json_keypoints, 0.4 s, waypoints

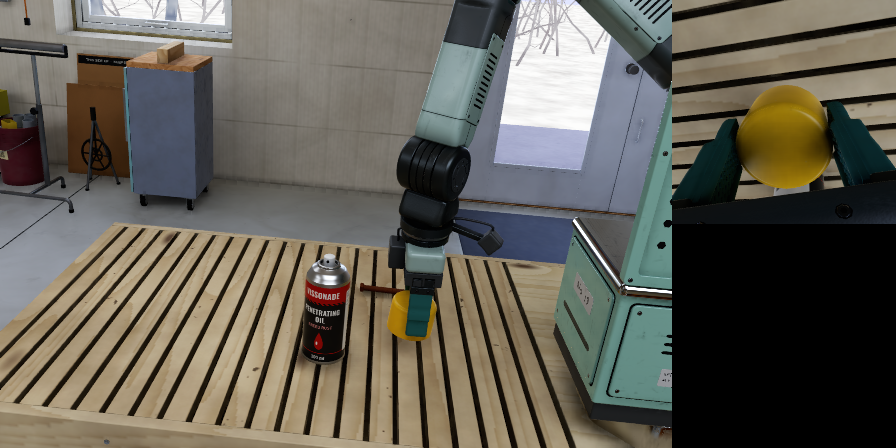R 52 333 89, 9 -1 -100, -100 -2 -9, 66. Camera -751 414 550, 92 5 -39, 8 -99 7
{"arm": {"points": [41.7, 334.4, 208.2, 95.1, 334.0, 92.5, 9.9, 331.9, 84.8]}}

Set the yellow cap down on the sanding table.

{"arm": {"points": [46.7, 343.0, 154.4, 92.4, 331.6, 36.7, 10.8, 329.0, 33.6]}}
